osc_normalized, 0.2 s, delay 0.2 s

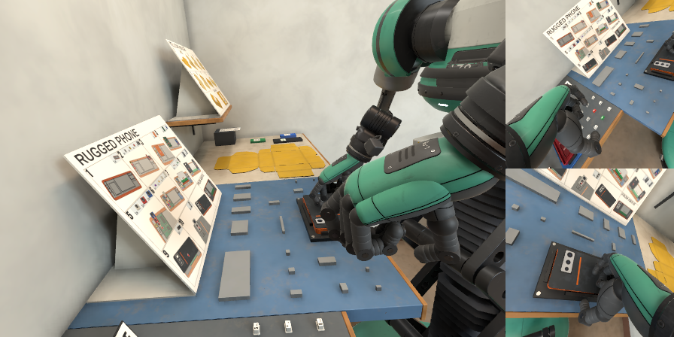R 276 -127 27, -9 8 -99, 82 -57 -12, 35, tips 15 12 112, 15 80 110, 6 44 74, -10 40 66, -22 39 59. L 426 199 166, -11 -12 -99, -75 66 0, 36, tips 15 -12 112, 15 -82 113, 7 -43 75, -10 -40 66, -21 -39 60. Base. Camera 603 399 349, -22 -92 -32, -96 25 -8

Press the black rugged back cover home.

[-0.005, 0.000, -0.009, 0.000, 0.000, 0.000, 0.24, 0.000, 0.000, 0.000, -0.002, 0.005, 0.007, 0.000, 0.000, 0.000, 0.000, 0.000, 0.000, 0.000, 0.000, 0.000, 0.000, 0.000, 0.000, 0.000, 0.000, 0.000, 0.25, 0.000, 0.000, 0.000, 0.000, 0.000, 0.000, 0.000, 0.000, 0.000, 0.000, 0.000, 0.000, 0.000, 0.000, 0.000, 0.000, 0.000, 0.000]
